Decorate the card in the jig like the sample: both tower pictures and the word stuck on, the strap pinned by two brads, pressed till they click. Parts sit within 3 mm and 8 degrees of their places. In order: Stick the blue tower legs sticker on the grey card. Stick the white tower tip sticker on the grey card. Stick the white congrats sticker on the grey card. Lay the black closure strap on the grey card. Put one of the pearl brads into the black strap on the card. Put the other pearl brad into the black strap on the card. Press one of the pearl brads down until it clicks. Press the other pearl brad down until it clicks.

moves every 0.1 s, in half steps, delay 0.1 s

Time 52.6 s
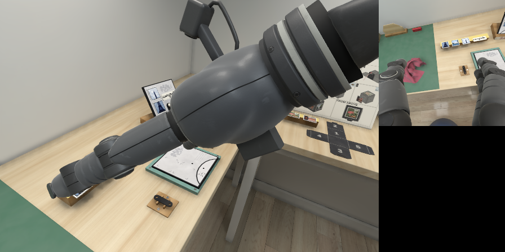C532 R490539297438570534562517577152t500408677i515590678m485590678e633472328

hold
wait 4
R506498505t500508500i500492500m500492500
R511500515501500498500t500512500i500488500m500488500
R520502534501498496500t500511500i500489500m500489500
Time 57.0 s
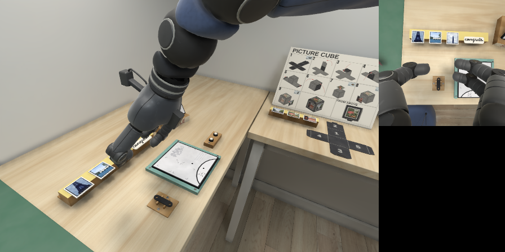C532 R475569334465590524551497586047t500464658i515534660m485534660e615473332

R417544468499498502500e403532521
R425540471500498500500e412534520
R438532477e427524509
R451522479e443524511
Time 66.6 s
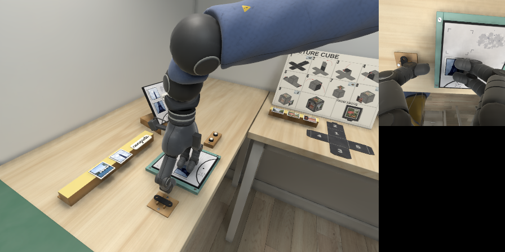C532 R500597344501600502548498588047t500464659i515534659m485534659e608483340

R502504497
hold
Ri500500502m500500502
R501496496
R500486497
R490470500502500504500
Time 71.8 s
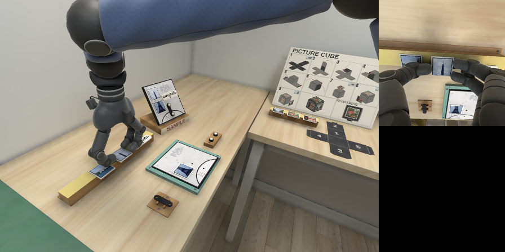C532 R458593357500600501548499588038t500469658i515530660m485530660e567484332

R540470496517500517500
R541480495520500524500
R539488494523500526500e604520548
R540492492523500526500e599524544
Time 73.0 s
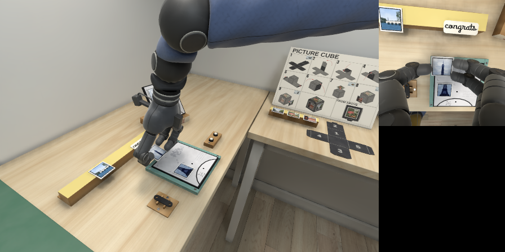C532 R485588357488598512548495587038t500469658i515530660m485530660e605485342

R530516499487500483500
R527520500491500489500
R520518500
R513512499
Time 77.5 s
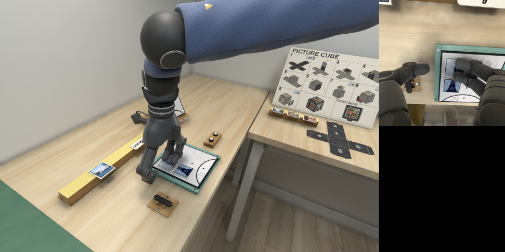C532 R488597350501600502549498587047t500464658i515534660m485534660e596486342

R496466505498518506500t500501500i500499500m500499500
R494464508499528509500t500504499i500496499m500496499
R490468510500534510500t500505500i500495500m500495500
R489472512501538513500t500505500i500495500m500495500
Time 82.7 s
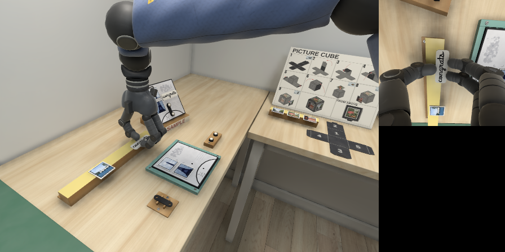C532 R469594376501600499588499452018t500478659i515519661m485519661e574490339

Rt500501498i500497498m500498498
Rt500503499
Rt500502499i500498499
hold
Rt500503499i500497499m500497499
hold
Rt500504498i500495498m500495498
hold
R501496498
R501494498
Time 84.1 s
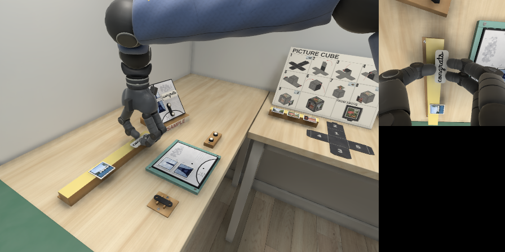C532 R469592376501600500588499452018t500477658i515518660m485518660e574489339

R543470489517500517500
R544478487522500521500
R541488485525500523500
R541492485525502523500
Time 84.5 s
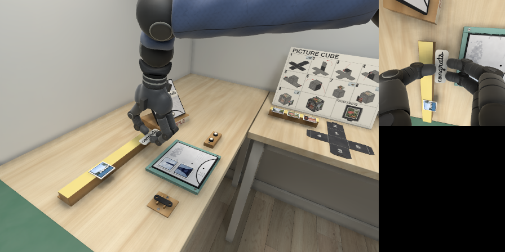C532 R478587374489599513587516453018t500477658i515518660m485518660e593488343

R554496483520502520500
R567498482515500513500
R565500485498500499500e557508507
R554502490483500483500e506474482
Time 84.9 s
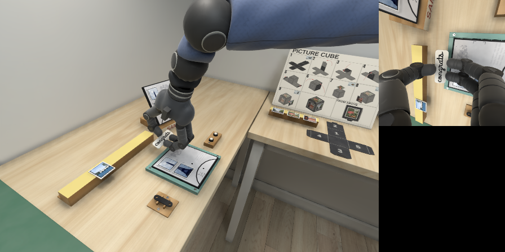C532 R490587372477594526583533456018t500477658i515518660m485518660e616494348

R542504493476500475500e472466477
R538506495474500474500e462478485
R537508497475500477500e458476482
R534510495478500482500t500505498i500497499e459468475
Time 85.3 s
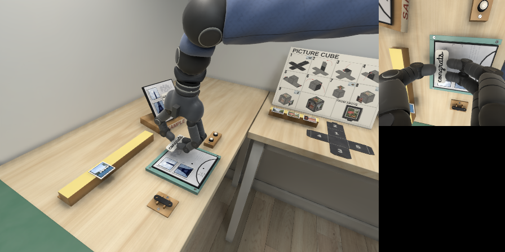C532 R499589370492599510587512452018t500477658i515518660m485518660e615488345

R532514493485500487500e473478483
R530518492490500490500e488500499
R524520495
R514514498
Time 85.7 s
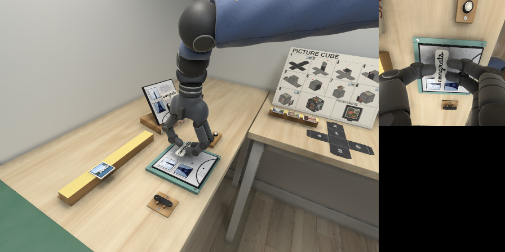C532 R505593369500600499587499451018t500477658i515518660m485518660e611484341

R507504497
hold
hold
hold
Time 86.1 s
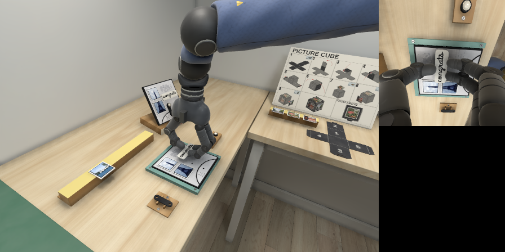C532 R506594369501600499587499451018t500477658i515518660m485518660e612485342

R501500498
R500502497
R500506497
R500510497
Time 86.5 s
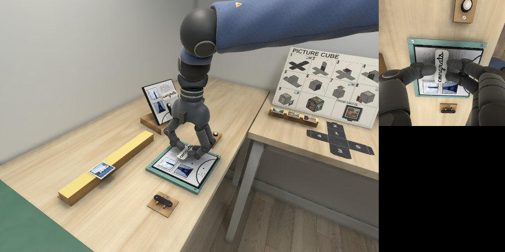C532 R506595369501600499587499451018t500477658i515518660m485518660e611485342

R501510498
R501508498
R501504498500500500500
Rt500504498m500497498
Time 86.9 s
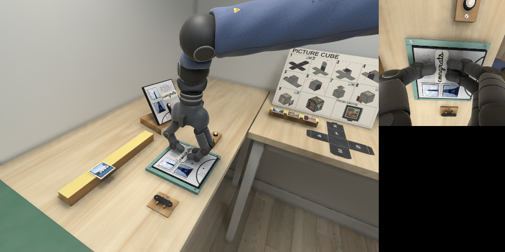C532 R506598369501600499587499451018t500477658i515518660m485518660e611487343

Rt500501500i500499500m500499500
Rt500499500i500501500m500501500
Rt500497500i500502500m500502500
Rt500496500i500504500m500504500
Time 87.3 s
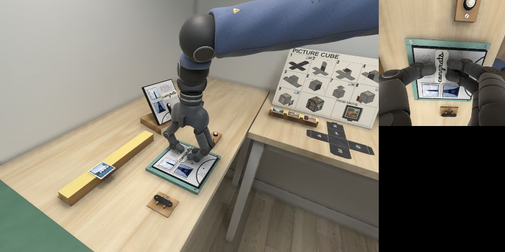C532 R506598369501600499587499451019t500477658i515518660m485519660e611487343

Rt500495500i500505500m500505500
Rt500495500i500505500m500505500
Rt500496501i500504501m500504500
Rt500497501i500504501
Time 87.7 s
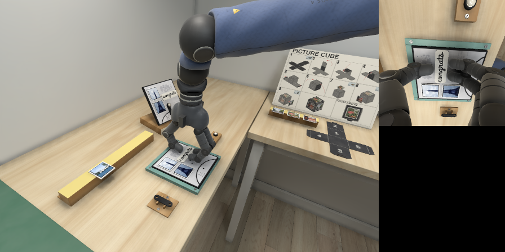C532 R506598369501600499587499451028t500472657i515523659m485523660e611487343

Rm500502500
Rm500500501
Rm500499500
Rt500499501
Ri500501501
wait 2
R501492498t500500501
R501486498i500500501
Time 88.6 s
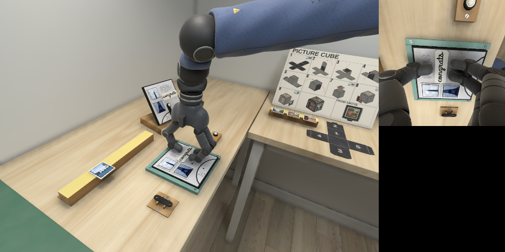C532 R506598369501600499587499451031t500471658i515525660m485524660e611487343

R494482501t500501500m500501500
R489482502t500502500
R482490504i500500499
R481500506t500502500
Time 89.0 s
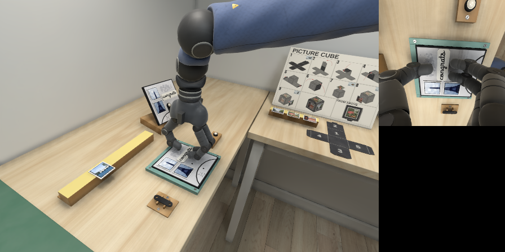C532 R505595369501600499587499451031t500471659i515525661m485525660e610485342

R484510506
R489514502500500500500
R496512499
R498508499i500500501
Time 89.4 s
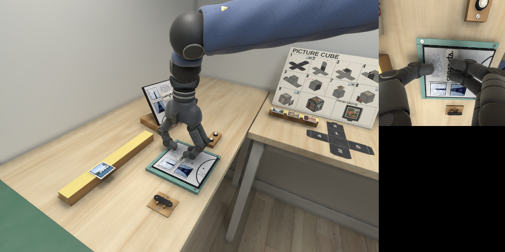C532 R501597371501600499587498451029t500473659i515525659m485525660e605486343

hold
hold
R501498498i500500502m500500502
R500490497502498501500t500504500i500497502m500497502
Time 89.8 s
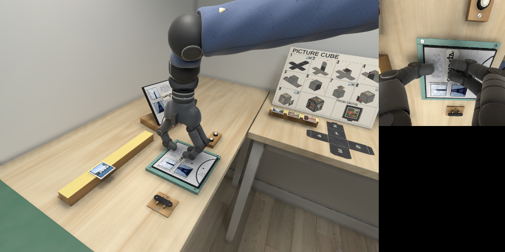C532 R501597371502600499587498451029t500473659i515525659m485525659e604486343

R500480490503492502500t500505500i500496501m500496501
R502470480504482501500i500495500m500495500
R505464469508472503500t500503500i500495500m500494500
R501468464510466503500t500503500i500495500m500495500
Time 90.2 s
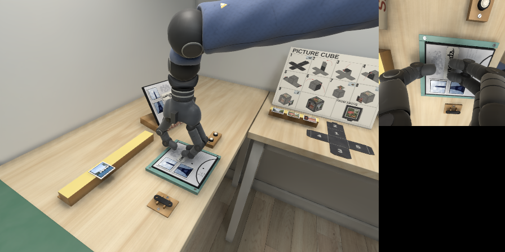C532 R500595369502600501590499456022t500477659i515522660m485522661e605483340

R502474460510462503500
R502480460510462503500t500499499i500499499m500499499
R502484460510462503500t500501499i500498499m500497499
R503484458510462503500t500499500i500499500m500499500
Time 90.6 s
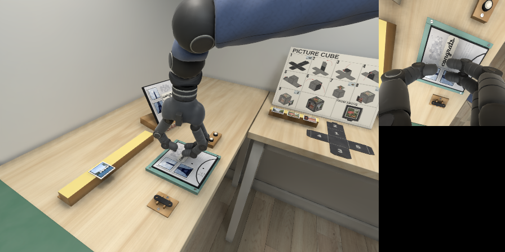C532 R501590362499600508598503481015t500480659i515517660m485517660e609477336

R503486455512462501500t500502499i500498499m500498499e517496497
R501486454510462503500t500502500i500500501m500501500e522518518
R502488457509462501500e520520520
R504490456509462501500t500501501
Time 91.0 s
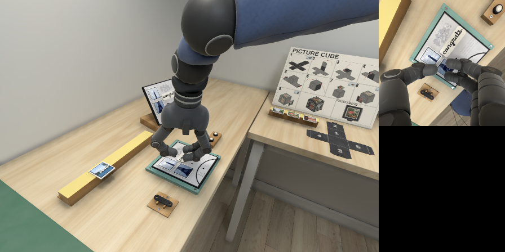C532 R501587353495599516599504510013t500481658i515516659m485516660e613476334

R502490452510462503500
R502490452510462503500
R502492452510462503500
R502494452510462503500
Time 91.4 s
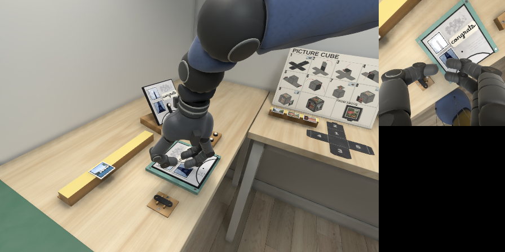C532 R501586344489597521593503537013t500481659i515517660m485517660e617475333

R502496452510460503500
R503496451509460501500e517520517
R503496451509462501500e517538534
R503500451510464503500e513532529
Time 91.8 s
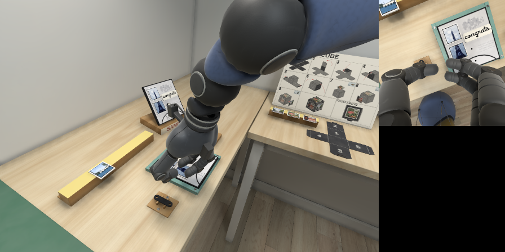C532 R501586335481595524579500562012t500481659i515517660m485517660e621475332

R504502454510464503500
R504500454509466501500
R502500460506472502500
R501502468504480501500
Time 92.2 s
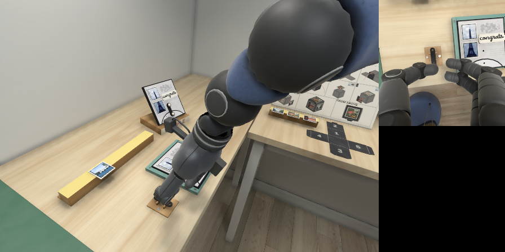C532 R501586325474593525560495580012t500481659i515517660m485517660e624478335

R501502478504486501500
R502500484502492501500
R503498492500496500500
hold
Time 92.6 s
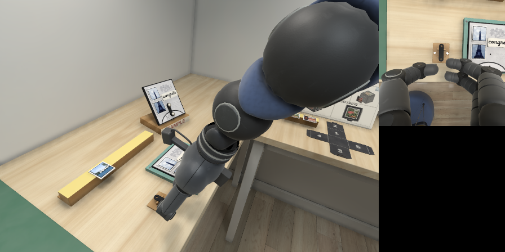C532 R501587320471592525551493586012t500481659i515517660m485517660e624478335

R501498498500500500500
hold
hold
R497502500496500495500
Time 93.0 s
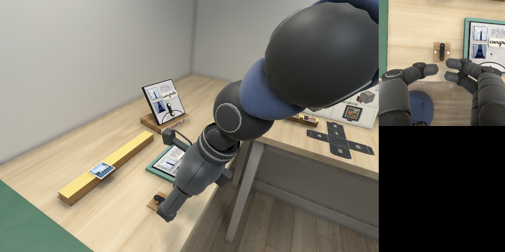C532 R501587320471593524550493586012t500481659i515517660m485517660e624478335

R492506504491500489500
R484510508486500482500
R483510510484500478500
R483510510482500474500
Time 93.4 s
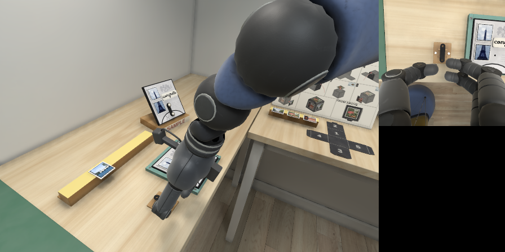C532 R498589321480596517550495587012t500481659i515517660m485517660e619478335

R483510510482500474500
R483514510482500477500
R486520509485500479500
R490524507491500489500
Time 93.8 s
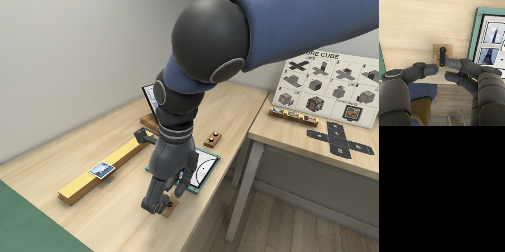C532 R495593324497600504549498587012t500481659i515517660m485517660e606476334

R493524503
R498516499500500500500
R501508498
R501502498
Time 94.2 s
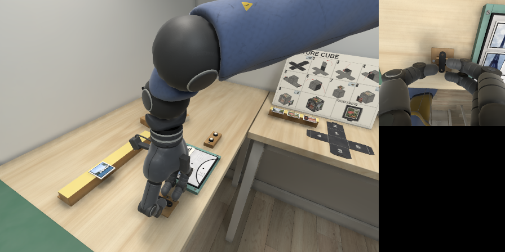C532 R494598324501600501549499587012t500481659i515517660m485517660e600477335

R501500498
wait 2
R501498498
R501498498500498500500t500504500i500495500m500496501
Rt500505500
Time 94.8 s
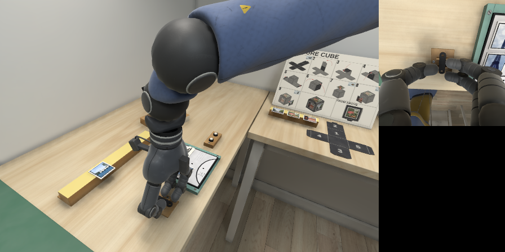C532 R494598324501600501549499587012t500481659i515517660m485517660e599477335

R501498498t500505500i500494500m500495500
Rt500501500i500498500m500494500
Rt500500499i500498499m500498499
Rt500503497i500497498m500498498
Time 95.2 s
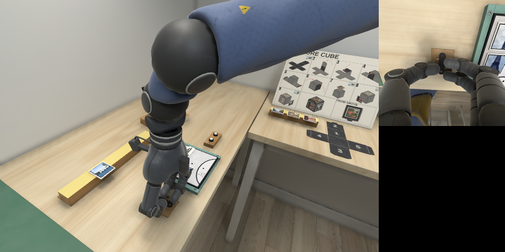C532 R494598324501600501548499588006t500484660i515513661m485513661e599477335

Rt500505496i500496497m500497497
hold
Rt500506497m500496498
hold
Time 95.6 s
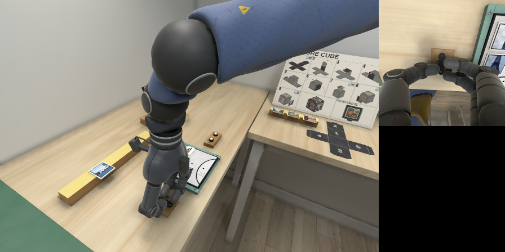C532 R494599324501600501548499588006t500484659i515513660m485513661e599477335

hold
R501494498i500495498
R501492498
R502488497
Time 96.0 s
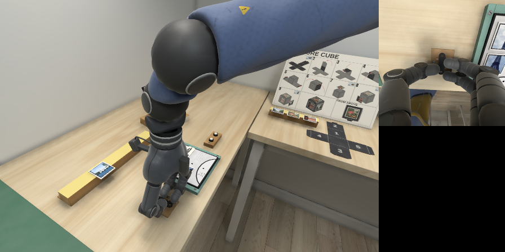C532 R494599324501600501548499588006t500484659i515513660m485513661e599477335

R503482500502500501500
R510472510504500505500
R519466521509500509500
R526468529516500516500
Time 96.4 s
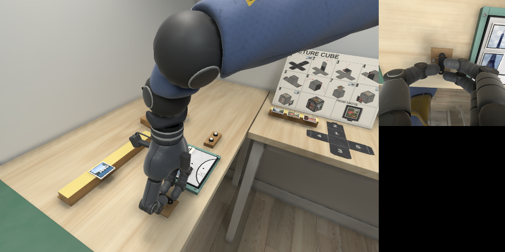C532 R494595325500600502548498587006t500484659i515513661m485513661e602476334

R525476528522500524500
R525484528526500526500
R526488529524500525500
R532490541522500521500
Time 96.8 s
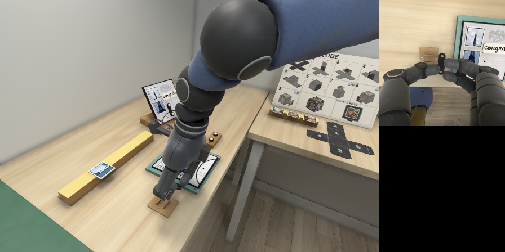C532 R499591332485598516549493587006t500484659i515513661m485513661e617478336

R537492551515500513500
R536496553500500497500
R529498548486502482500
R524502539479502475500
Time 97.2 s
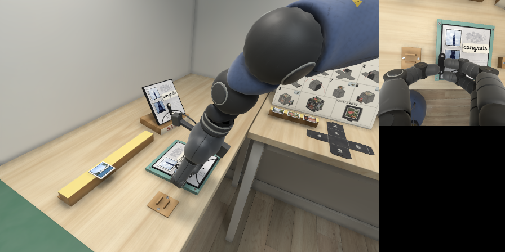C532 R506589342477594524550490586006t500484659i515513661m485513661e631483339

R520504534476500475500
R519504531479500478500
R519506528482500480500
R517512527489500485500
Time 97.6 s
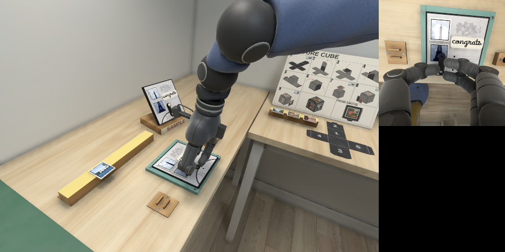C532 R511591350493599508549496587006t500484659i515513661m485513661e626483339

R517518524493500490500
R513518517496500495500
R507512507e497518515
R504504501
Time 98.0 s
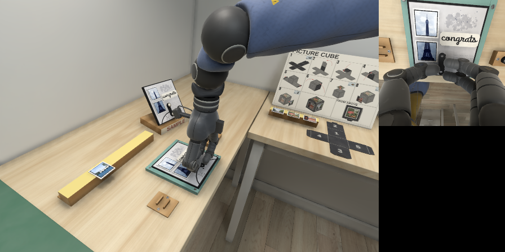C532 R514594355501600501549499587006t500484659i515513661m485513661e621483340

hold
hold
hold
R503500500
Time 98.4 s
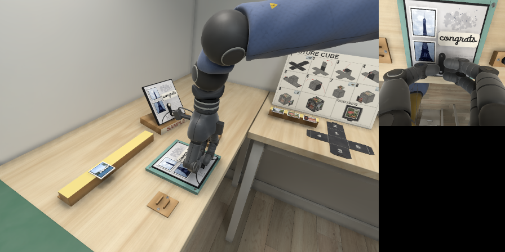C532 R515595355501600501549498587006t500484659i515513661m485513661e622484341

R507502500
R507506500
R504508498
R501506498
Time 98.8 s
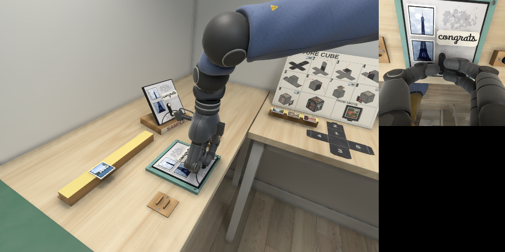C532 R516596356501600501549498587006t500484659i515513661m485513661e622485341

R501502498t500504497i500497498m500497498
Rt500502499i500499499m500499499
Rt500499500i500501500m500501500
R501498498t500498500i500502500m500502500
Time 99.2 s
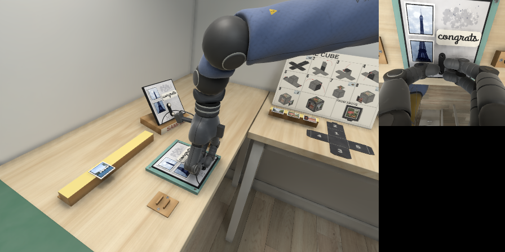C532 R516598356501600501549498587006t500484659i515513660m485513660e622485342

Rt500496500i500504500m500504500
Rt500495500i500505500m500505500
Rt500495500i500505500
hold
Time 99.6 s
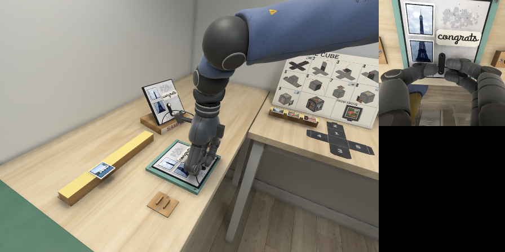C532 R516598356501600501549498587014t500480659i515517660m485517660e622485342

Rt500497501i500503501
Ri500501501
Rm500501501
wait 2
R501490498
R502480501i500502500m500502500
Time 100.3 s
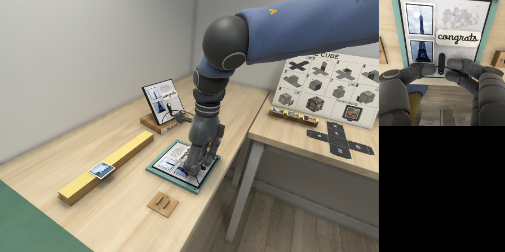C532 R516598356501600501549498587019t500477659i515519661m485518661e622485342

R506468512505502504500t500501500i500501500
R511462525511504508500t500502499m500501499
R515466533521506515500i500500499
R514474535529506521500
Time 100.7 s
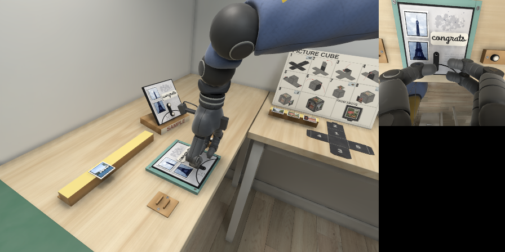C532 R517592360497600507551496586019t500478659i515520661m485520660e626484340

R514482535532506523500
R514486539531508522500
R517490554519510514500
R521492570502510504500
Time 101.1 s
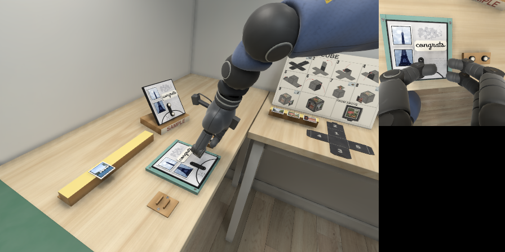C532 R520588369483595528556486581018t500479658i515520660m485520660e640486339

R518496567484508491500
R513500554473506483500
R510504541470506481500
R512506538471506482500e424480497
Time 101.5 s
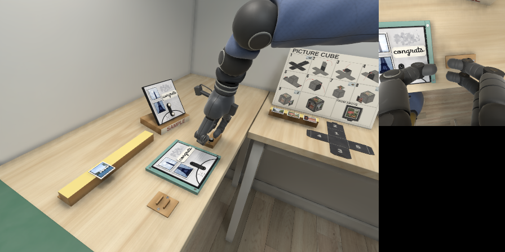C532 R523588382491598516560493580018t500479658i515520660m485520660e638488341

R513510537479506485500e425470488
R510514534485506489500e437482494
R510516524e464502506
R507516515e485514511
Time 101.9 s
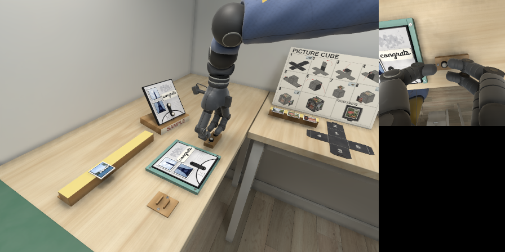C532 R526592389501600501563499578018t500479658i515520660m485520660e624483340

R505506504501500498500e493512510
Re493508507
hold
R500496497
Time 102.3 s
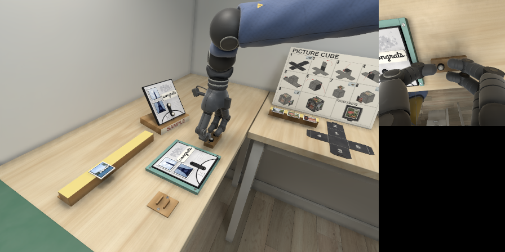C532 R526593390501600501563499578018t500479658i515520660m485520660e623484341

hold
R500502497
R500506497
R500510497
